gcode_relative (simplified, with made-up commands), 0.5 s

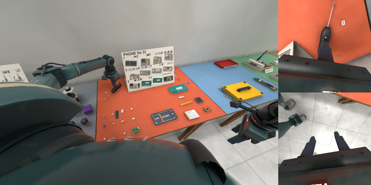R 420 -259 133, -1 0 -100, 95 -31 -1, 56. L 490 470 56, -1 0 -100, 5 100 0, 0. Base. Head 28 47. Camera 100 38 558, 60 32 -73, 47 -88 0

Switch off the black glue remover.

T2 G91 G1 X-0.2 Y0.1 Z-14.2 A0.0 B0.1 C0.5 S0.1
